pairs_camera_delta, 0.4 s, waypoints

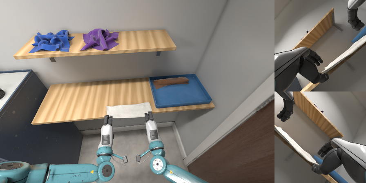R 54 151 661, -9 -23 97, -6 -97 -24, 40, tips 15 19 124, 21 74 125, 4 74 125. L -138 165 646, -9 -24 97, 6 97 24, 40, tips 15 -19 124, 21 -74 125, 4 -74 126. Base. Camera 613, 0 -68 -74

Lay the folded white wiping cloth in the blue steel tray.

R: position x=-2 y=+17 z=+20 rotation rx=+11.6 ry=-1.2 rz=+0.4 grip=-1 thumb thumb_x=+0 thumb_y=+0 thumb_z=+0 middle middle_x=+0 middle_y=+0 middle_z=+0 | L: position x=+2 y=+17 z=+21 rotation rx=+11.6 ry=-1.1 rz=+1.1 grip=+1 thumb thumb_x=+0 thumb_y=+0 thumb_z=+0 index index_x=+0 index_y=+0 index_z=+0 middle middle_x=+0 middle_y=-1 middle_z=+0 | base forward=+0 left=+0 turn_left=+0.0
